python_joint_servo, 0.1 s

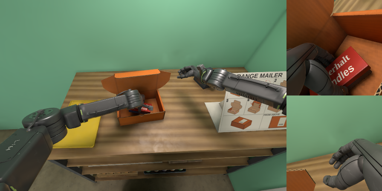R joints 75 58 -95 90 42 -13 110, 646 -223 184, 31 75 -58, 92 -38 0, 24, tips 13 21 105, 18 58 105, 4 57 105, -10 58 102, -23 60 92. L joints 59 18 -85 85 28 -62 63, 555 -15 38, 0 0 -100, -97 26 0, 52, tips 12 -10 105, 18 -77 107, 3 -73 106, -11 -73 102, -23 -74 91. Torso joints 803. Base. Head -3 49. Camera 133 -6 630, 65 -3 -76, -5 -100 0
right.servo_j([1.307, 1.010, -1.659, 1.577, 0.727, -0.230, 1.927])
right.gripper.move(0.024)
right.move_thumb(0.013, 0.021, 0.105)
right.move_index(0.018, 0.058, 0.105)
right.move_middle(0.004, 0.057, 0.105)
right.move_ring(-0.010, 0.058, 0.102)
right.move_little(-0.023, 0.060, 0.092)
left.servo_j([1.029, 0.317, -1.491, 1.481, 0.492, -1.081, 1.101])
left.gripper.move(0.052)
left.move_thumb(0.012, -0.010, 0.105)
left.move_index(0.018, -0.077, 0.107)
left.move_middle(0.003, -0.073, 0.106)
left.move_ring(-0.011, -0.073, 0.102)
left.move_little(-0.023, -0.074, 0.091)
torso.move(0.803)
base.move(0.000, 0.000, 0.000)
head.move(-0.052, 0.861)

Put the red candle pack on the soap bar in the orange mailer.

right.servo_j([1.307, 1.009, -1.660, 1.575, 0.729, -0.229, 1.926])
right.gripper.move(0.023)
right.move_thumb(0.012, 0.021, 0.105)
right.move_little(-0.023, 0.059, 0.092)
left.servo_j([1.015, 0.310, -1.494, 1.460, 0.476, -1.062, 1.102])
left.gripper.move(0.037)
left.move_thumb(0.011, -0.022, 0.104)
left.move_index(0.018, -0.078, 0.107)
left.move_middle(0.003, -0.065, 0.105)
left.move_ring(-0.011, -0.071, 0.102)
